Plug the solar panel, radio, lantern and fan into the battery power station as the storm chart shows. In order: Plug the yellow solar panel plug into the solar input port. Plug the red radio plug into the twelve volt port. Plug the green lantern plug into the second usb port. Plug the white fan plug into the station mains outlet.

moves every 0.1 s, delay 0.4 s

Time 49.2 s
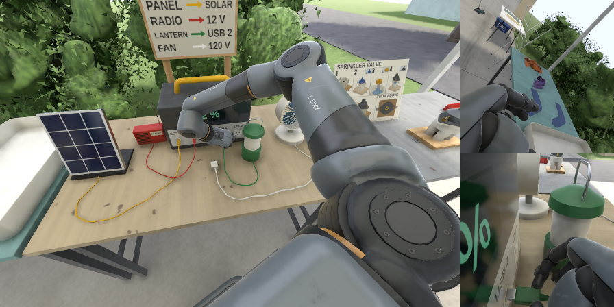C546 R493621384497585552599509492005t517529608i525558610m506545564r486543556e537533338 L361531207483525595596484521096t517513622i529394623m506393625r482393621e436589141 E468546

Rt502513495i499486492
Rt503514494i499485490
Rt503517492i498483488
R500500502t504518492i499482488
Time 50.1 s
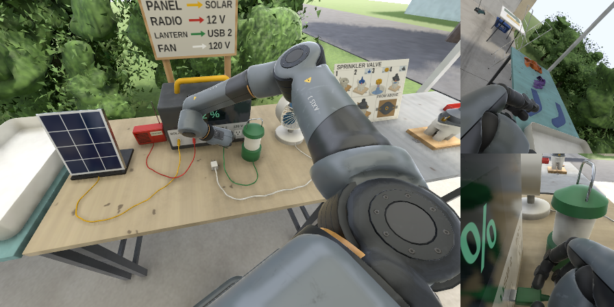C546 R493621385497585553599509492005t516530608i525558610m506545564r486543556e536533338 L361531207483525595596484521096t517513622i529394623m506393625r482393621e436589141 E468546

R499500507
R499501507
R499501507
R499501507
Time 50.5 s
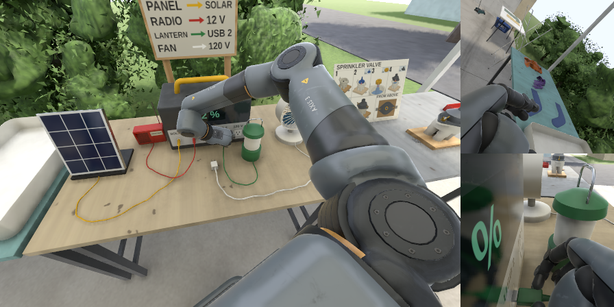C546 R492620386499585553600506492005t515530607i525558610m506545564r486543556e535534338 L361531207483525595596484521096t517513622i529394623m506393625r482393621e436589142 E468546

R499501508
R499501509
R498502509
R499502508
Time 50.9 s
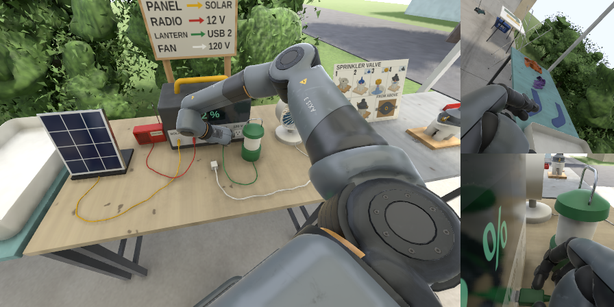C546 R492620387500585553600505492004t514530607i525558610m506545564r486543556e534534338 L361531207483525595596484521096t517513622i529394623m506393625r482393621e436589142 E468546

R499502507
Rt508517492
R499502505
hold
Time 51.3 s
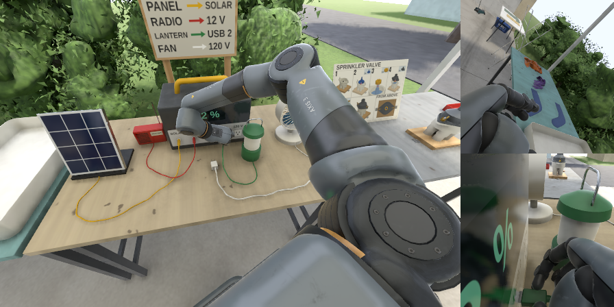C546 R492620388500585553600505492004t513531607i525558610m506545564r486543556e534534338 L361531207483525595596484521096t517513622i529394623m506393625r482393621e436589142 E468546

hold
R500502505
hold
R501502506
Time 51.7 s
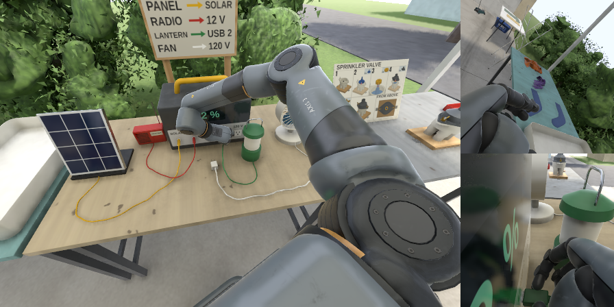C546 R492620389500585553600505492004t514531607i525558610m506545564r486543556e533534338 L361531207483525595596484521096t517513622i529394623m506393625r482393621e436589142 E468546

R501503507
hold
R500503508
Rt509517492i499482487
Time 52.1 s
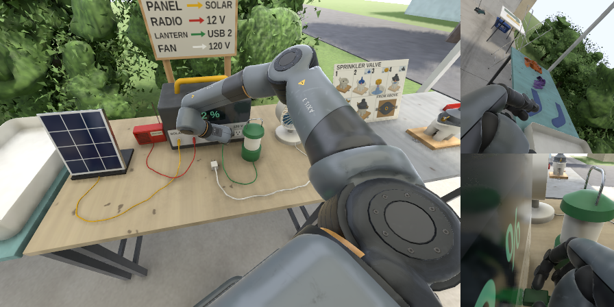C546 R492620389499585553600505492004t514530607i525558610m506545564r486543556e533534338 L361531207483525595596484521096t517513622i529394624m506393625r482393621e436589142 E468546

hold
hold
hold
R501502504
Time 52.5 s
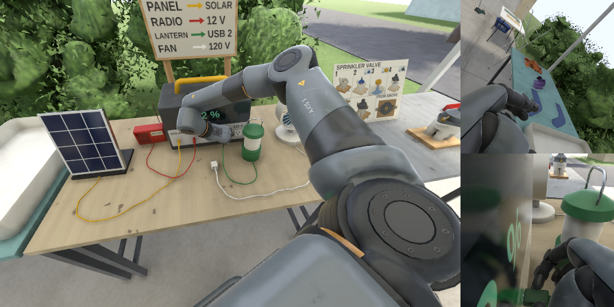C546 R492620390499585553600505492004t514530607i525558610m506545564r486543556e533535338 L361531207483525595596484521096t517513622i529394623m506393625r482393621e436589142 E468546

R501501501
R502501499
R502500497
hold
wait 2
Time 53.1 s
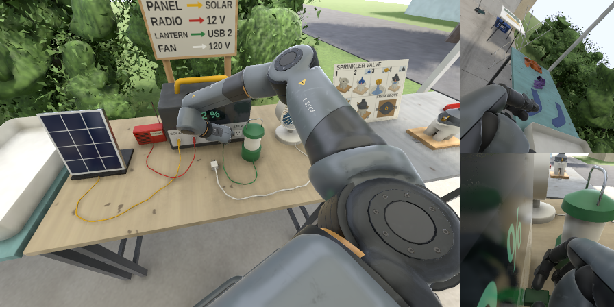C546 R492620390499585553600506493004t515530607i525558610m506545564r486543556e534534338 L361531207483525595596484521096t517513622i529394623m506393625r482393621e436589142 E468546

Rt503510496i499490494
Rt499500500i500499500
Rt500499500i500501500
Rt500498500i500502500
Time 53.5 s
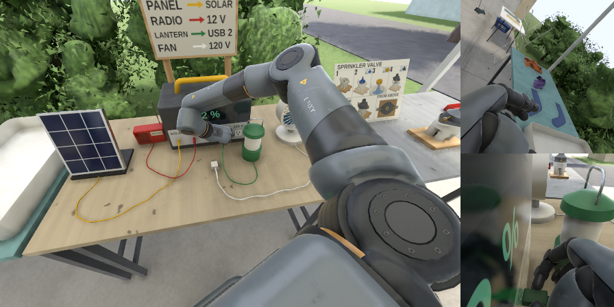C546 R492620389499585553600505493005t517530608i525557610m506545564r486543556e534534337 L362531207483525595596484521096t517513622i529394623m506393625r482393621e436589141 E468546

Rt501498500i500503500
Rt500497500i500503500
Rt501495499i501508499m500499504r500499504
Rt501495499i501506499m500500506r500499505
R500500499t501499499m500500506r500499505
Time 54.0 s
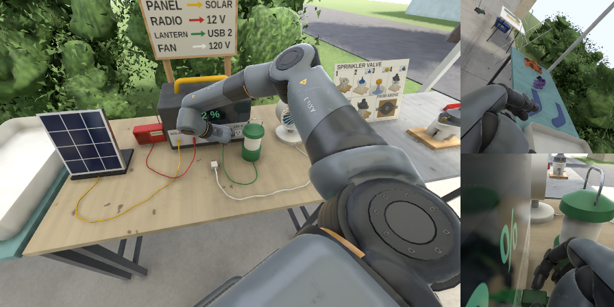C546 R492620389499585553600505492007t516528608i525558610m506545564r486543556e534534338 L361531207483525595596484521096t517513622i529394623m506393625r482393621e436589141 E468546

Rt500503500m500500506r500499506
Rt500504500m500500505r500499505
Rm500499504r500499504
hold
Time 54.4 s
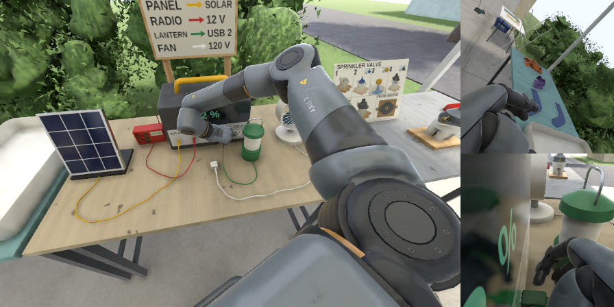C546 R492620388500585553600505492015t517523608i526565609m506544567r487542559e534534338 L361531207483525595596484521096t517513622i529394623m506393625r482393621e436589141 E468546

Rm500500501r500500501
Rr500500501
R502497494
R504493482
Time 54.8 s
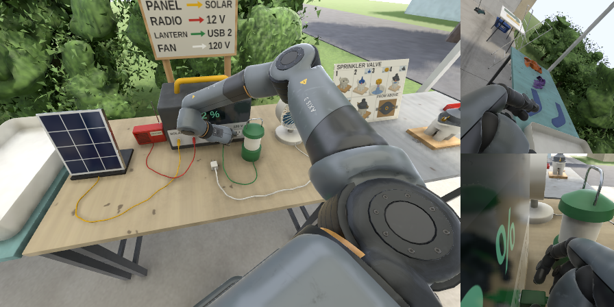C546 R492620388499585553600506492012t517526607i526566609m506544574r487540566e534534338 L361531207483525595596484521096t517513622i529394623m506393625r482393621e436589141 E468546

R506489470502500501500
R508488460506499502500
R511488454510498503500
R513488451511498503500e511482495
R521489455510498503500
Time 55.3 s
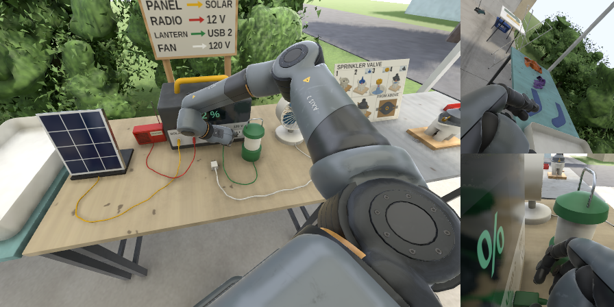C546 R493619385499585553600506492012t517526607i526566609m506544575r487540567e536532337 L361531207483525595596484521096t517513622i529394623m506393625r482393621e436589141 E468546

R533491463510498503500
R544495477511498502500
R552498490511498503500
R549500498510498503500
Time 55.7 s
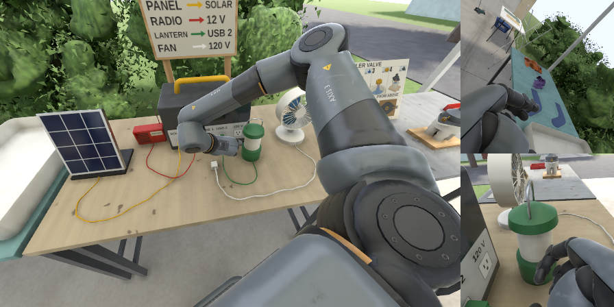C546 R497613366494577564599511496012t517526607i526566609m506544575r487540567e543525336 L361531207483525595596484521096t517513622i529394623m506393625r482393621e436590141 E468546

R540501500510498503500
R525501501508499502500
R510500501504500501500
R502500501
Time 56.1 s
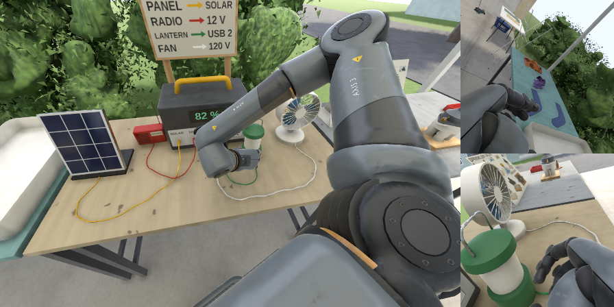C546 R515610356488565575599516502012t517526607i526566609m506544575r487540567e557521332 L361531207483525595596484521096t517513622i529394623m506393625r482393621e437590141 E468546

hold
hold
Rt500499501i500501502
Rt500494508i501509510
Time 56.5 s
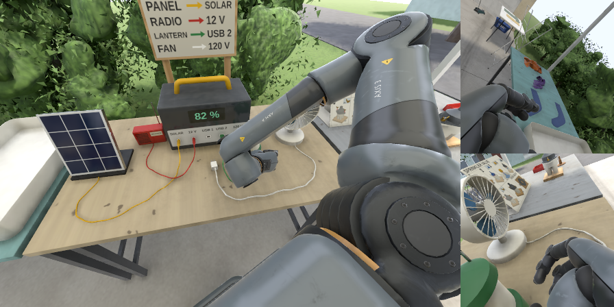C546 R527610356483556581598519507012t517526607i526566609m506544575r487540567e568522329 L361531207483525595596484521096t517513622i529394623m506393625r482393621e436590141 E468546

Rt500480515i502523516
Rt500471514i503531512
Rt500470507i502526505
Rt500480501
